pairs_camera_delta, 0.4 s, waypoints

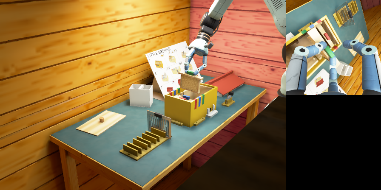R 218 -115 1366, -39 92 -12, -92 -37 15, 41, tips 0 -26 149, 29 17 147, -23 12 147. Base. Camera 663, -3 -92 -39

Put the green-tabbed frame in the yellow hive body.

position x=+2 y=+48 z=+24 rotation rx=-3.0 ry=-1.4 rz=-1.0 grip=-16 thumb thumb_x=+0 thumb_y=+8 thumb_z=-2 index index_x=+0 index_y=+0 index_z=+0 middle middle_x=+9 middle_y=-11 middle_z=-5
